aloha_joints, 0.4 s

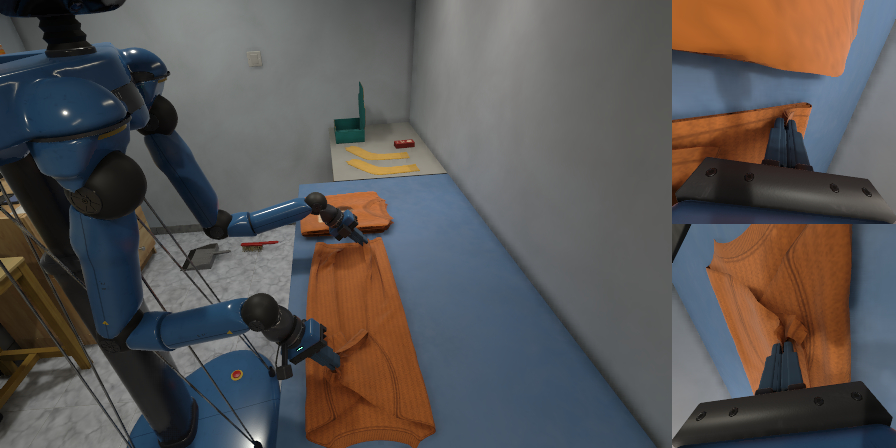R joints 18 -24 130 4 -68 -96, 408 -305 825, 60 -13 -79, -77 16 -62, 4. L joints -5 8 95 6 -59 -98, 630 151 808, 67 -14 -73, 71 -15 68, 4. Torso joints 632. Base. Camera 326 -812 1528, 18 82 -54, 97 -25 -6
[-0.084, 0.131, 1.650, 0.096, -1.034, -1.714, 0.04, 0.306, -0.416, 2.268, 0.066, -1.191, -1.671, 0.04, 0.632, 0.000, 0.000, 0.000]

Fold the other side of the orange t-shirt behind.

[-0.084, 0.130, 1.650, 0.097, -1.032, -1.714, 0.18, 0.306, -0.420, 2.267, 0.065, -1.185, -1.672, 0.17, 0.632, 0.000, 0.000, 0.000]
